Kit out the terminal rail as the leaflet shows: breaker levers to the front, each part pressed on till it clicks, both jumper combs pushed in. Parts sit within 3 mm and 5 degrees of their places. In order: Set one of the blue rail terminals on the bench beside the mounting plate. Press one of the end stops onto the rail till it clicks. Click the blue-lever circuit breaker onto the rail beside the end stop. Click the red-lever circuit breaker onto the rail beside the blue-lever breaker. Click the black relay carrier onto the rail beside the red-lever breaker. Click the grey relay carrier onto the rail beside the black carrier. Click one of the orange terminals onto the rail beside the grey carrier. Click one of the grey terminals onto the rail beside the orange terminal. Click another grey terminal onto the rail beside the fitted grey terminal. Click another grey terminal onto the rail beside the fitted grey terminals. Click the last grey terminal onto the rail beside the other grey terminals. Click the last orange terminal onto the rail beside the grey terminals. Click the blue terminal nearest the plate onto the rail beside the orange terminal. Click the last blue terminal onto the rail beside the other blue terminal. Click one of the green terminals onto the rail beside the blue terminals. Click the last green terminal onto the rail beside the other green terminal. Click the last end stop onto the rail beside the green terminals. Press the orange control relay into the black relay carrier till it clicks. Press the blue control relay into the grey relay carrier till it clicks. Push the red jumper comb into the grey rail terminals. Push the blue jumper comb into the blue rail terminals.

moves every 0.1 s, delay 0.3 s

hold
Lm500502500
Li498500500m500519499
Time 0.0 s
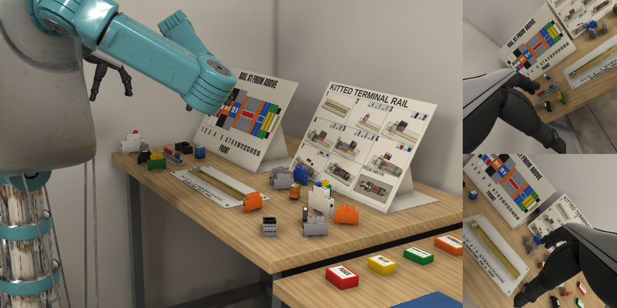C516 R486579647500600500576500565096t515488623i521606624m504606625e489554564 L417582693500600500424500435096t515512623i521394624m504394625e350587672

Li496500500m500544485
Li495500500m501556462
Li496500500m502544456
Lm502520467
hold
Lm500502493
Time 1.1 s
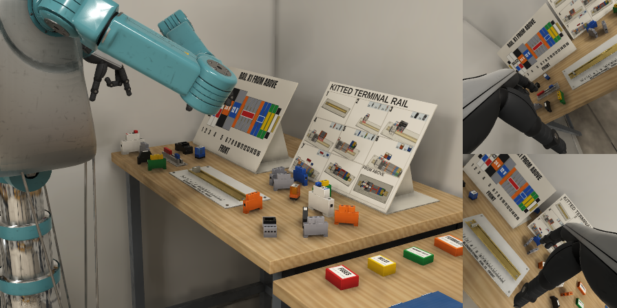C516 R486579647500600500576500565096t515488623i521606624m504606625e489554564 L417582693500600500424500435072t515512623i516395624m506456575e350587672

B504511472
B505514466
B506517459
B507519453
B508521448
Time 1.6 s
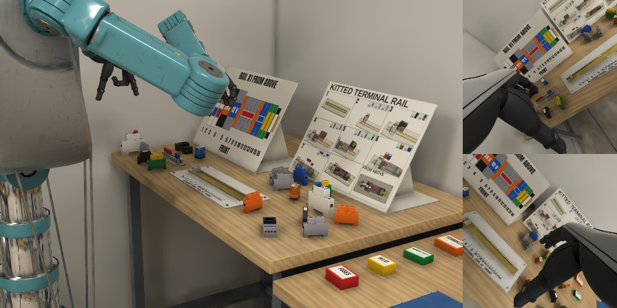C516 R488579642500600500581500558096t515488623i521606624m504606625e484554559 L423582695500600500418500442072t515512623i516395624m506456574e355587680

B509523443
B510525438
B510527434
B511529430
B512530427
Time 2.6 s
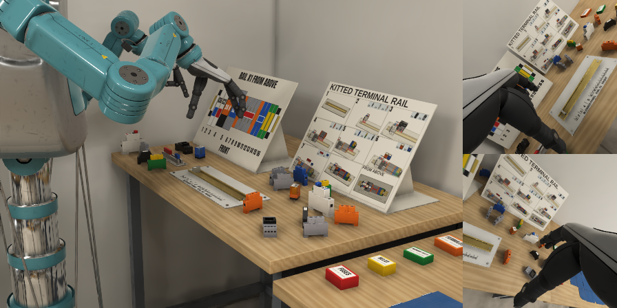C516 R491579612500600500600500508096t515488623i521606624m504606625e447554544 L462582691500600500400500492072t515512623i516395624m506456574e392587712

B513533419
B513532420
B513531421
B513531423
B512530426
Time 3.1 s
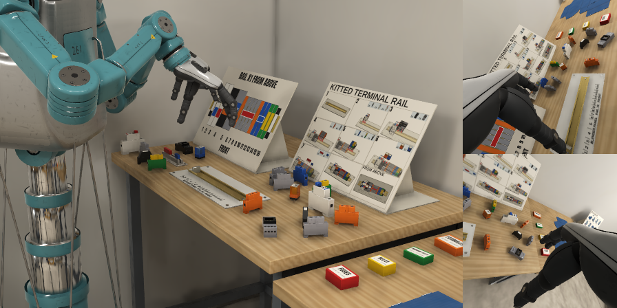C516 R485579598500600500598500480096t515488623i521606624m504606625e422554545 L480582681500600500402500521072t515512623i516395624m506456574e422587721

B511529429
B510527432
B510526436
B509524442
B508522447
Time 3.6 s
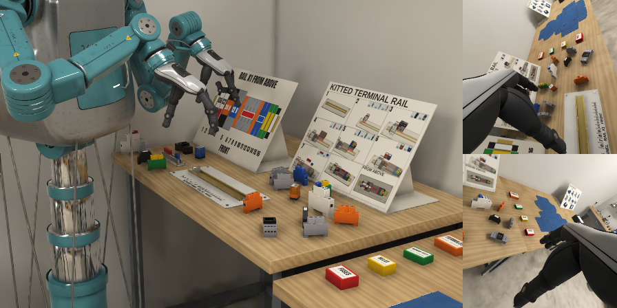C516 R475579583500600500587500451096t515488623i521606624m504606625e400554552 L496582665500600500413500550072t515512623i516395624m506456574e451587721

B507519452
B507517457
B506515464
B504512470
B503509477
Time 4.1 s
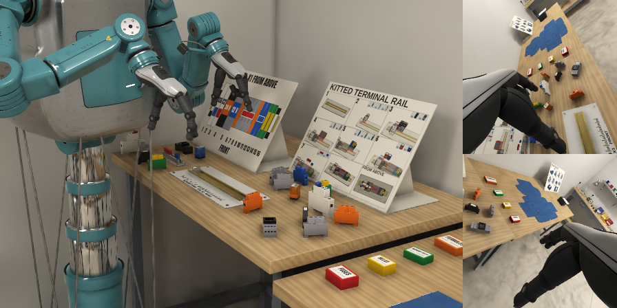C516 R467579576500600500576500435096t515488623i521606624m504606625e386554561 L503582652500600500424500565072t515512623i516395624m506456574e470587716

B502507484
B501504491
hold
hold
hold
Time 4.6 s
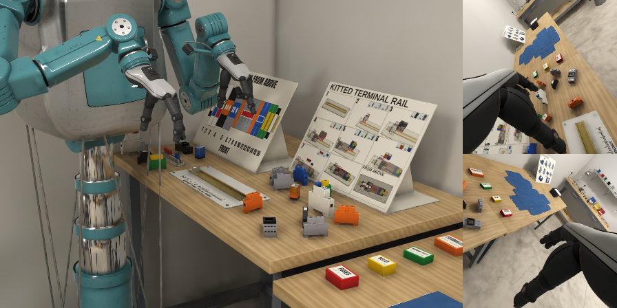C516 R464579575500600500571500430096t515488623i521606624m504606625e382554565 L505582648500600500429500570072t515512623i516395624m506456574e478587713

hold
hold
R500501500 L500501500
R500507500e502515505 L500506500e499507499
R500515500e503532510 L500515500e499516498
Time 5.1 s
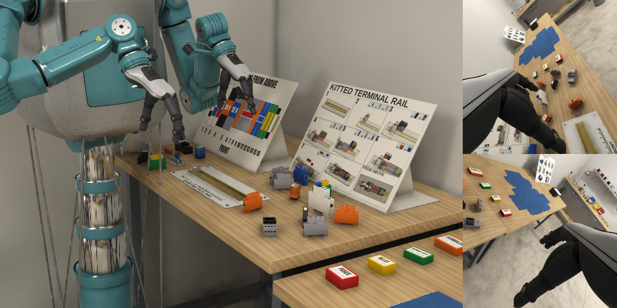C516 R464579575500600500571500430096t515488623i521606624m504606625e382554565 L505582648500600500429500570072t515512623i516395624m506456574e478587713

R500523500e504540511 L501523499e497523497
R501526499e503541511 L502528498501500501500e496524499
R500526500e503538511 L501530498e496523501
R500522500e504535509 L500527499501500501500e498522501
R500519501e505533509 L500524500501500501500e501521499
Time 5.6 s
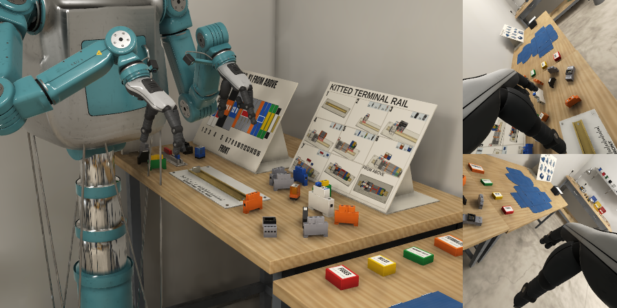C516 R464589574500600500571500430096t515488623i521606624m504606625e383570569 L505592648500600500429499570072t515512623i516395624m506456574e476596712

R500515500e507532508 L501518499e504520495
R500507500e508524509 L501510500e504514494
Re505511506
hold
L499500500
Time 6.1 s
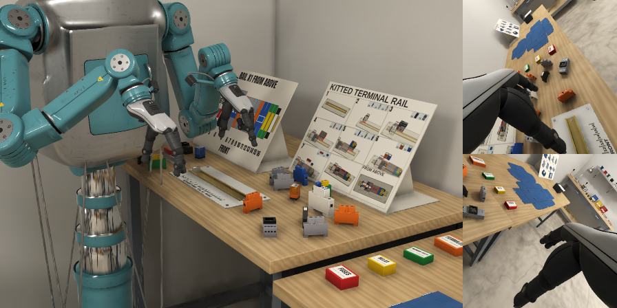C516 R464598574500600500571500430096t515488623i521606624m504606625e386587574 L505603647498600502429498570072t515512623i516395624m506456574e477607711

hold
hold
L502501501501500499500
L508500503503501496500
L517500506505501490500
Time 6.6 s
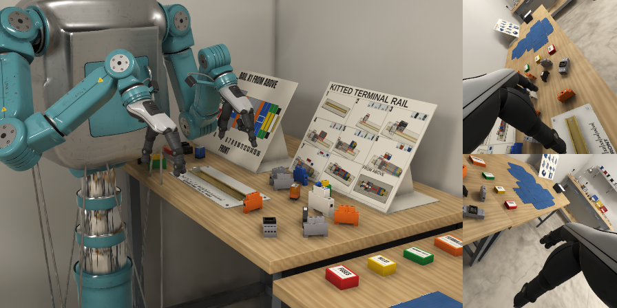C516 R464598574500600500571500430096t515488623i521606624m504606625e386587575 L505603647498600502429498570072t515512623i516395624m506456574e477606711

L526499510508502484500e521493518
L533497515510503479500e529489524
L540494518513503474500e532485528
L545489520515504471500e534480530
L546483522517505470500e534475531
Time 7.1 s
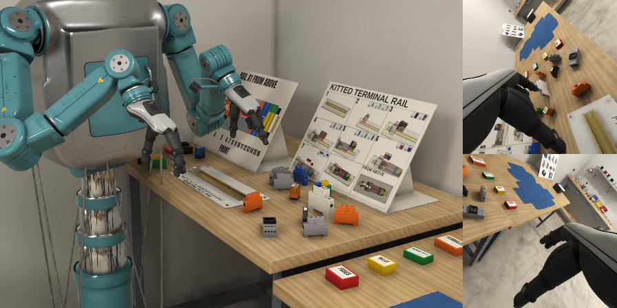C516 R464598574500600500571500430096t515488623i521606624m504606625e386587575 L517602652521597513431505573072t515512623i516395624m506456574e486603718

L544480523519505470500e532471531
L540477521519505471500e529469530
L534475519518505473500e525469527
L528476516516505477500e520471523
L521480513514504481500e515475519
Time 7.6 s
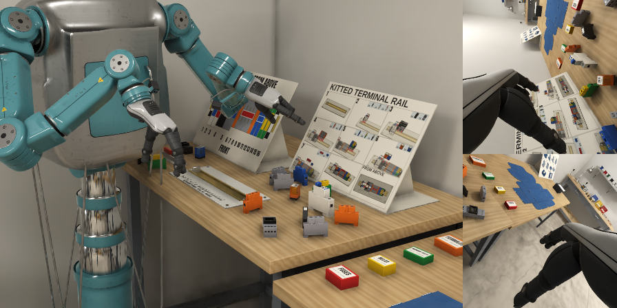C516 R464598575500600500571500430096t515488623i521606624m504606625e386587575 L543591665569563535444515582072t515512623i516395624m506456574e503589734

L514485509510502486500e510482513
L508491505506501492500
hold
hold
L500500500
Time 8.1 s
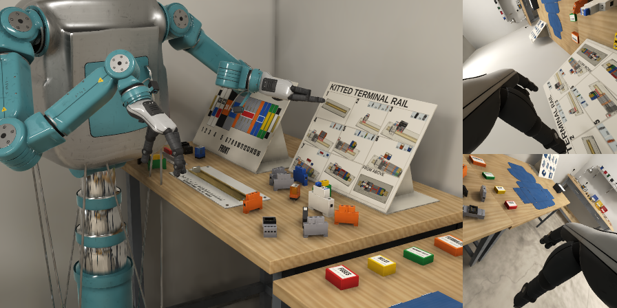C516 R464598575500600500571500430096t515488623i521606624m504606625e386587575 L554580671587528541454512588072t515512623i516395624m506456574e511578743

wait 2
L503496502503501497500
L510486506509503489500e502490510
L518472510519505478500e504481518
L521459511528507468500e505471523
L516450507536509461500e505463526
L507448499542509457500e505459525
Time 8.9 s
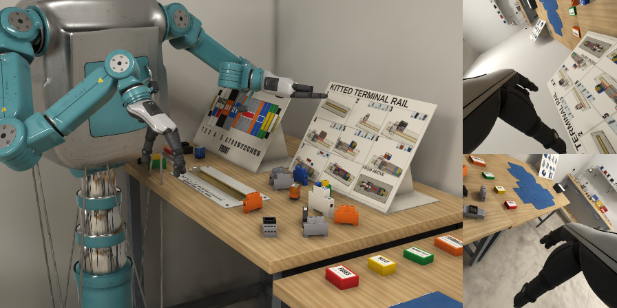C516 R464598574500600500571500430096t515488623i521606624m504606625e386587575 L557575673590514540458509590072t515512623i516395624m506456574e512573747

L497454492542508458500e505458520
L491466488538507463500e503461516
L489479488529505471500
L492489492517503482500
L497496497507501493500
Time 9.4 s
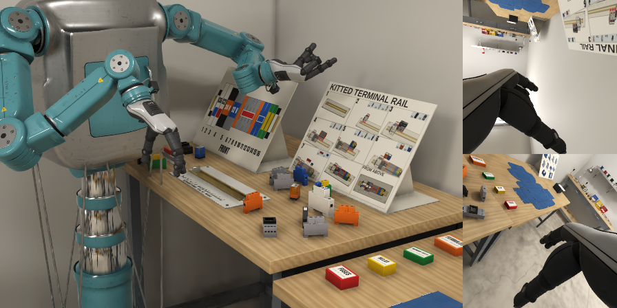C516 R464598574500600500571500430096t515488623i521606624m504606625e386587575 L560545670568426499464466587072t515512623i516395624m506456574e514552759

L499500499
hold
hold
L500500500500500500500
L500499500502501499500
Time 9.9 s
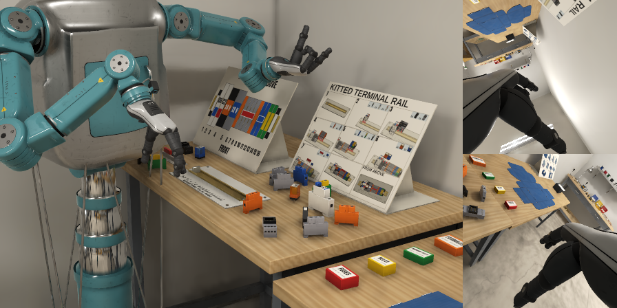C516 R464598574500600500571500430096t515488623i521606624m504606625e386587575 L557542668555418485460459582072t515512623i516395624m506456574e514548760

L498497498505501495500
L495495496510502490500
L492495494517503484500
L490496492523504479500
L487499492527505474500
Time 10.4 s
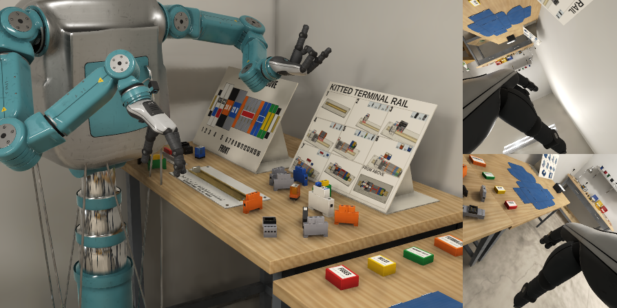C516 R464598575500600500571500430096t515488623i521606624m504606625e386587575 L555541666548415478459456579072t515512623i516395624m506456574e515544761

L485503493532505470500
L485509495537506467500e494453500
L486517500540507464500
L489523508542508462500
L494529517544508462500e485447491
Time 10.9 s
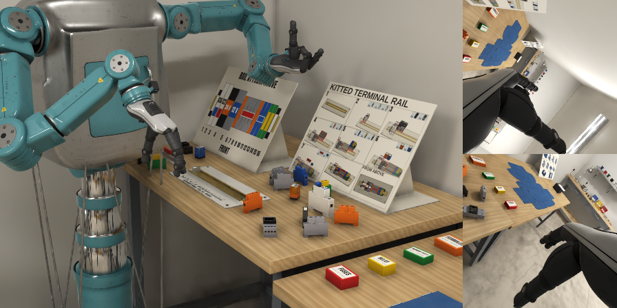C516 R464598575500600500571500430096t515488623i521606624m504606625e386587575 L547542661507424435441444559072t515512623i516395624m506456574e514523762

L500530527544508462500e481449490
L506527537544509463500e478451487
L512523544544509466500e477454484
L516517549541508469500
L518509551538507472500
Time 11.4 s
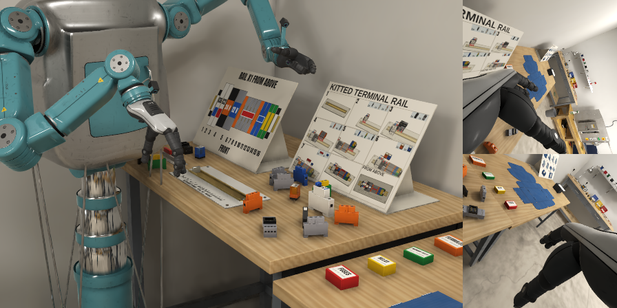C516 R464598575500600500571500430096t515488623i521606624m504606625e386587575 L543561672465516408410467528072t515512623i516395624m506456574e504494758

L517502549534507476500
L515496543529506481500e481477485
L512494534523504486500
L509494524516502491500
L505497514508501495500
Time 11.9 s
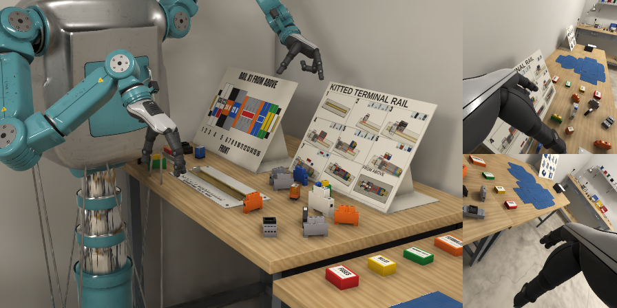C516 R464598575500600500571500430096t515488623i521606624m504606625e386587575 L552568697479580443404494528072t515512623i516395624m506456574e493477749

L502499505503501498500
hold
hold
hold
hold
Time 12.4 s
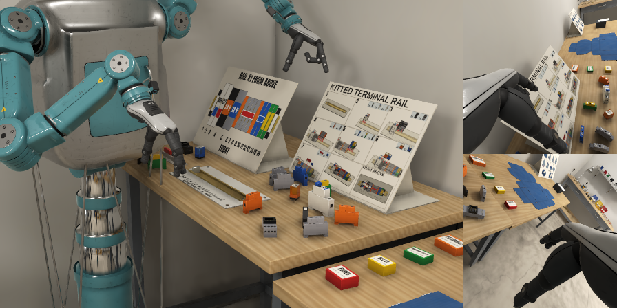C516 R464598575500600500571500430096t515488623i521606624m504606625e386587575 L556566707488592462405500530072t515512623i516395624m506456574e490473746

L505500510t500497501i500508502
L511500522t500491501i500514501
L518501536t500489501i500516501
L524501547t500489501i500512500
L527501554t500489500i500511500
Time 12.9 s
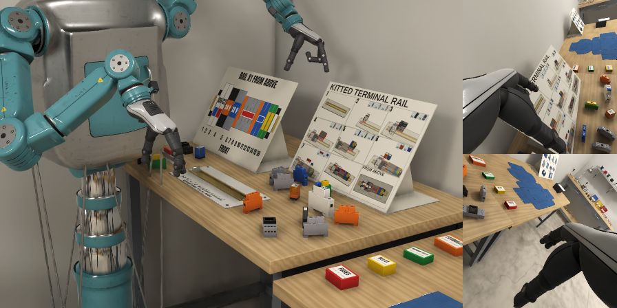C516 R464598574500600500571500430096t515488623i521606624m504606625e386587575 L558566712488591461405500530065t515509624i516402625m506456574e491474746

L528502556t500488500i500506500
L526509552t500489500i500505500
L522518544t500489500i500512499m500500499
L515536529t499500500i500501500m500501500
L507552514t500498500i500503500m500501500
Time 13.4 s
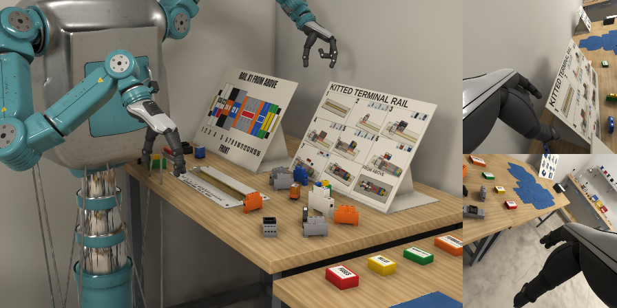C516 R464598574500600500571500430096t515488623i521606624m504606625e386587575 L572567739487591461405500531039t515491625i516417625m506456574e501484750

L503561505t500501500i500495501m500500501
L501562501
L500563499m500499500
L500561499i500499500
L500552500
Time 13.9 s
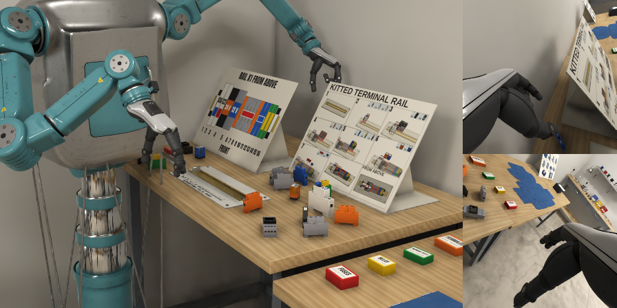C516 R464598575500600500571500430096t515488623i521606624m504606625e386587575 L576595748487591461405500531034t515488625i516420626m506457575e510505760

L500540500
L500526500
L500514500
L500506500
hold
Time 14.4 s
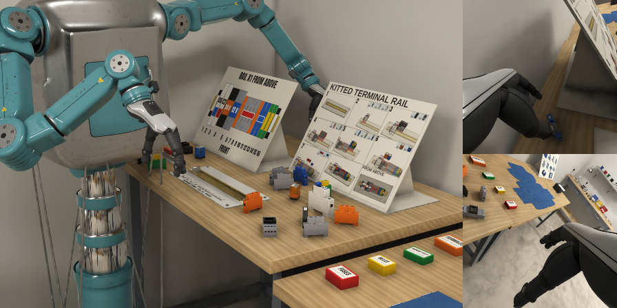C516 R464598575500600500571500430096t515488623i521606624m504606625e386587575 L576620747488591461405500531035t515488625i516419626m506456574e513526764

hold
hold
L500505500t500499500i500501500
L500512499500499500500t500493499i500506499m500500499
L500518499t500498500i500502500m500501500
L500519499t500494499i500505499
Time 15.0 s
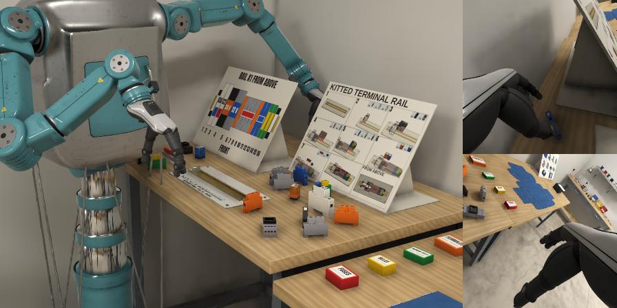C516 R464598574500600500571500430096t515488623i521606624m504606625e386587575 L576621747488591461405500530035t515488625i516419626m506456574e513528764

L500517500t500501500i500499500
L500514500t500498500i500503500
L500509500t500497500i500504500
L500504500t500496500
L500502499t500496500i500505500
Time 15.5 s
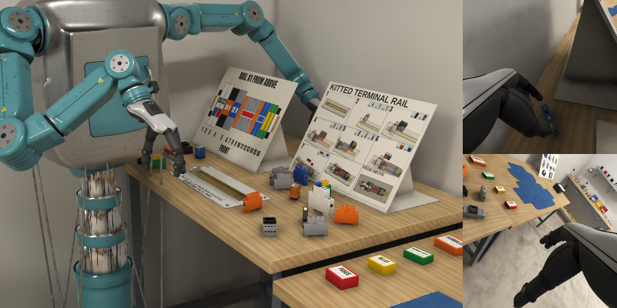C516 R464598575500600500571500430096t515488623i521606624m504606625e386587575 L576630747488591461405500530028t515483624i516423625m506457574e513536764

Lt500496500i500504500
Li500504500m500499500
Lt499500500i500501500
L500498500t500493499i500508499m500500499
L500489500t501484497i501515496m500500497
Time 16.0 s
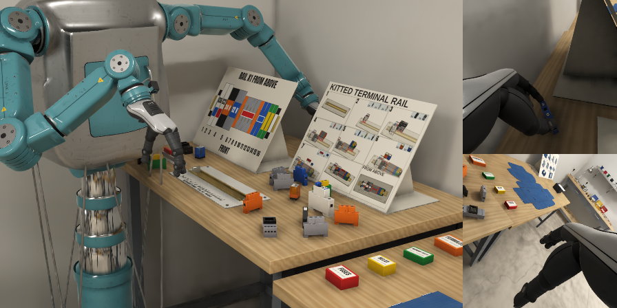C516 R464598575500600500571500430096t515488623i521606624m504606625e386587575 L576632747488591461405500530021t515479624i516429625m506457574e513538764

L500477500t502479495i502520494
L500460500m500500497
L500447500t502478494i503520494m500500497
L500439500m500500497
L500438500m500500497e491450492
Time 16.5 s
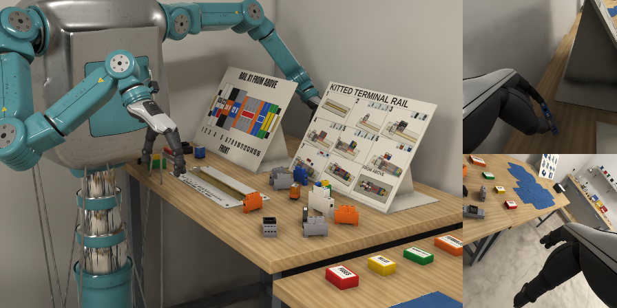C516 R464598575500600500571500430096t515488623i521606624m504606625e386587575 L576623747488591461404500530019t515478624i515431625m506456571e513528764

L500437500m500500497
L500437500
L499438500m500500497
L500439500
L500441500
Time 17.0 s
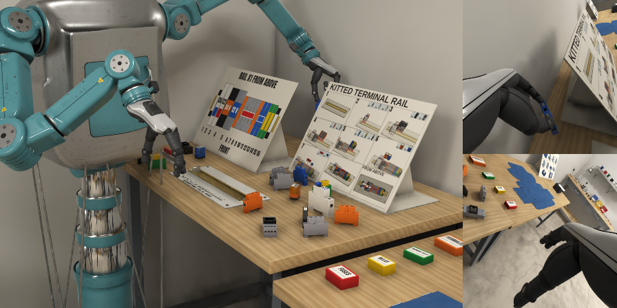C516 R464598575500600500571500430096t515488623i521606624m504606625e386587575 L576589747489592461404500529019t515478624i515431625m506456567e508500758

L500445500m500499498
L500458500
L500473500
L500487500
hold
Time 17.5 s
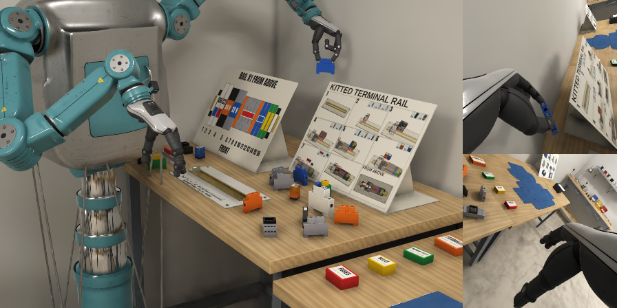C516 R464598574500600500571500430096t515488623i521606624m504606625e386587575 L576559747488592461404500529019t515478624i515431625m506456564e502484749

hold
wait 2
B500499500
B500494500
L500500500 B500485500
B500473500
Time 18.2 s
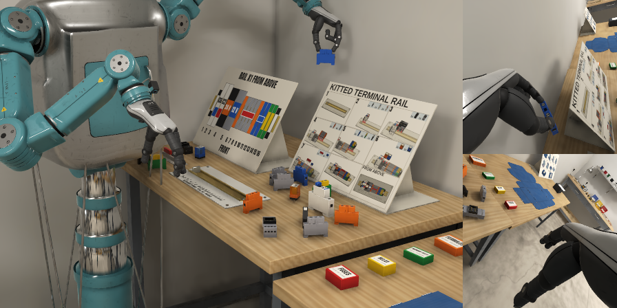C516 R464598574500600500571500430096t515488623i521606624m504606625e386587575 L576556747488591461404500530019t515478624i515431625m506455563e501483748

B500462500
B499454500
B499447500
B500441499
B500438499
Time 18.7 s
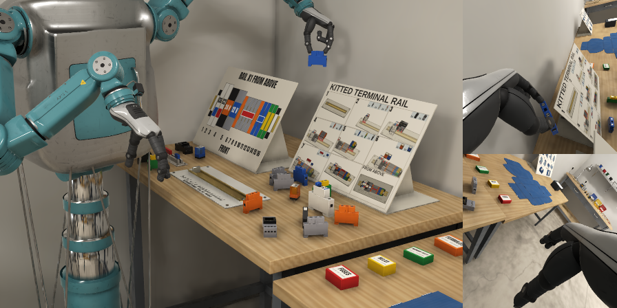C516 R450598561500600500571500430096t515488623i521606624m504606625e374587563 L562556733488591461404500530019t515478624i515431625m506455563e490483737

B499436500
B499436500
B500439500
B500443500
B499448499
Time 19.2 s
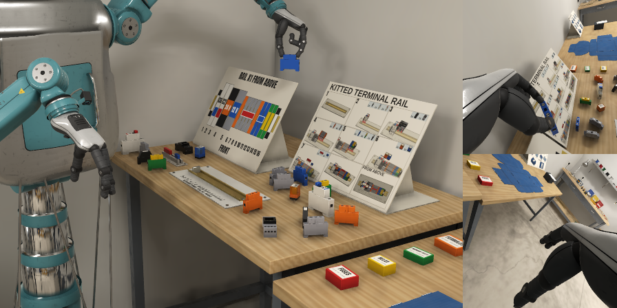C516 R427598538500600500571500430096t515488623i521606624m504606625e349587538 L540556710488591461405500530019t515478624i515431625m506455563e465483712

B499455499
B500465500
B500475500
B500485500
hold
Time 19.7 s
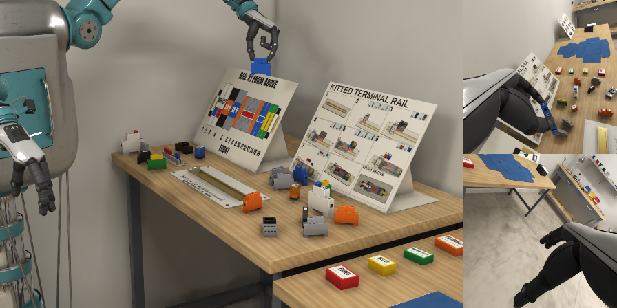C516 R406598517500600500571500430096t515488623i521606624m504606625e330587519 L519555689488591461405500530019t515478624i515431625m506455563e446483692

hold
hold
hold
hold
hold
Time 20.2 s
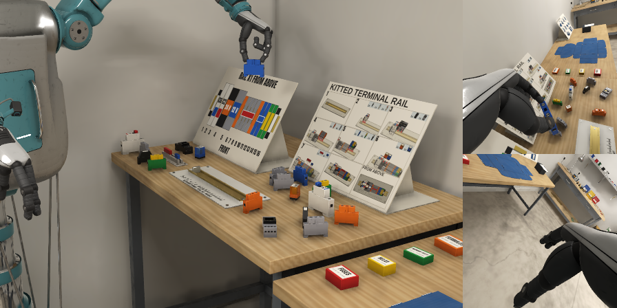C516 R405598516500600500571500430096t515488623i521606624m504606625e327587517 L518556688488591461405500530019t515478624i515431625m506455563e443483690

hold
L500510500500498500500
L500522500500496500500
L500536500500493500500
L501548501500491500500
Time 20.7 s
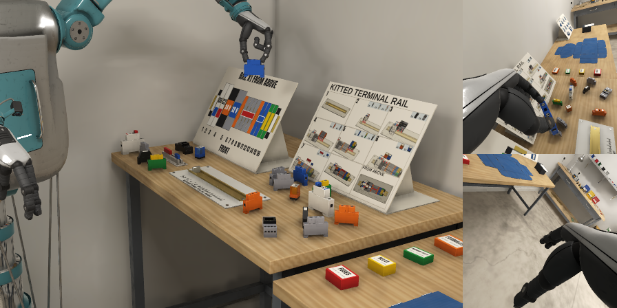C516 R405598516500600500571500430096t515488623i521606624m504606625e327587516 L518557688488591461404500529019t515478624i515431625m506455563e443483690

L501555501500490500500
L500558500500489500500
L500558500500489500500
L500558500500490500500
L500559500500493500500
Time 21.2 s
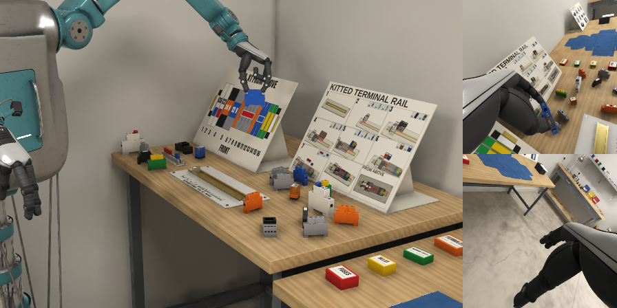C516 R405598516500600500571500430096t515488623i521606624m504606625e327587516 L518583688495591459401500513019t515478624i515431625m506455563e446493698

L500559500501495500500
L501558500501497499500
L501555500
L500546500
L500534500
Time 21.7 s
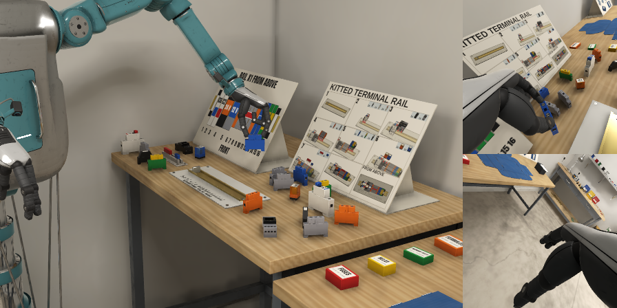C516 R405598516500600500571500430096t515488623i521606624m504606625e327587516 L518615688500591459400500500019t515478624i515431625m506455563e450517708

L500521500
L500512500t501484496i502515496
L500506501t500494499i500505499
Lt500501500i500499500
Lt500501500i500499500
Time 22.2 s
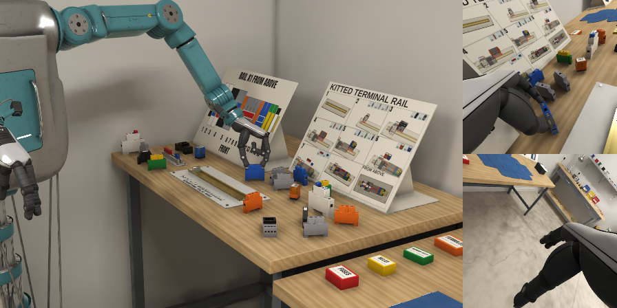C516 R405598516500600500571500430096t515488623i521606624m504606625e327587516 L518632688500591459400500500020t515478624i515431625m506455563e453532707

Lt500502500i500499500
Lt500502500i500498500
Lt500505500i500494500m500500502
Lt500508500i500490500m500501506
Li500492500m500502507
Lt500504500m500501507
Lm500500505
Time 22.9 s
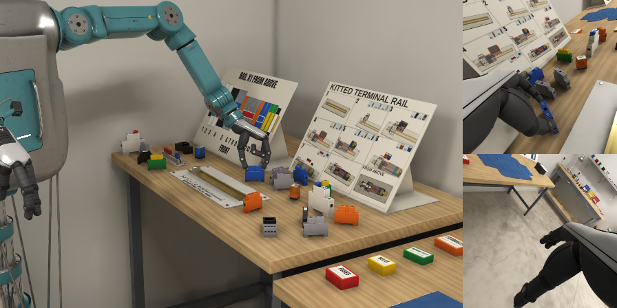C516 R405598516500600500571500430096t515488623i521606624m504606625e327587516 L518633688500591459400500500027t515482624i515425625m506456564e453532707

Lm500499504
L500498500
L500491500
L500482500
L500471500
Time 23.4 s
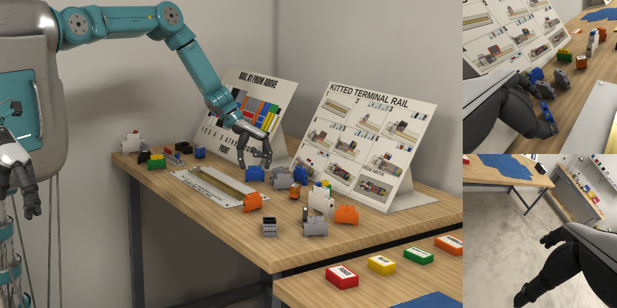C516 R405598516500600500571500430096t515488623i521606624m504606625e327587516 L518633688500591459400500500035t515488624i515419625m506457573e453532707

L500464500
L500469500
L500479500
L500489500
hold
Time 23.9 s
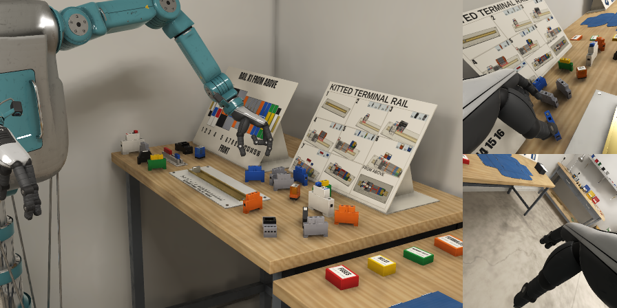C516 R405598516500600500571500430096t515488623i521606624m504606625e327587516 L518619688500591460400501500035t515488624i515419625m506456574e450519708

hold
hold
R500498500 L500499500
R500493500e501497505 L500494500e500494500
R500486500e501492509 L500487500e500487500
R500481501e500485509 L500480501e500481500
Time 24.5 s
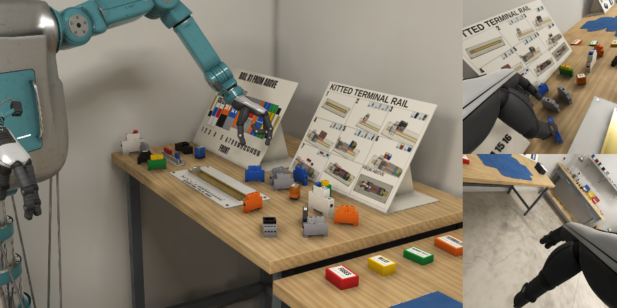C516 R405598516500600500571500430096t515488623i521606624m504606625e327587516 L518615688500591459400500500035t515488624i515419625m506456574e450517708

R500476500e501482508 L500476500e500477500
R500472500e504480507 L500472500e499473500
R500476500e502480506 L500475499e499476500
R500479500e500481505 L500479500e500480501
R500480500e499481505 L500481500e500481501
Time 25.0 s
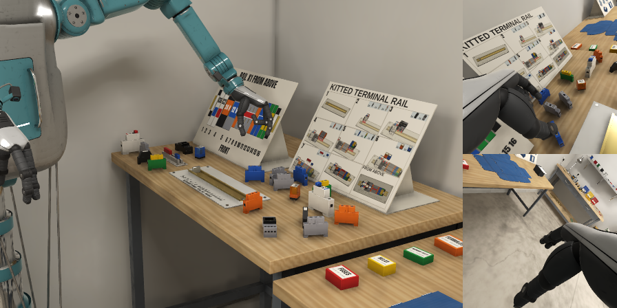C516 R405587516500600500571500430096t515488623i521606624m504606625e329579521 L519605688500591459400500500035t515488624i515419625m506456574e449506708

R500480500e499481505 L500480500e500480501
R500479500e500481505 L500478500e500479500
R500479500e500481505 L500479500e500480500
R500480500e500481505 L500480500e500480500
R500481500e500482505 L500480500e500481500
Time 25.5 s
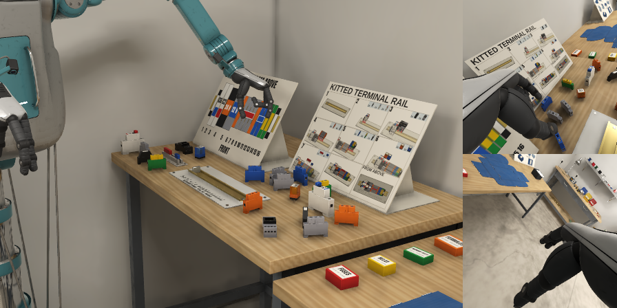C516 R405574516500600500571500430096t515488623i521606624m504606625e329568523 L519592688500591459400500500035t515488624i515419625m506456574e449494708

R500482500e500483505 L500482500e500482500
R500481500e501483506 L500481500e500481500
R500483500e500484507 L500483500e501483500
R500488500e498486508 L500488500e501487501
Re499494507
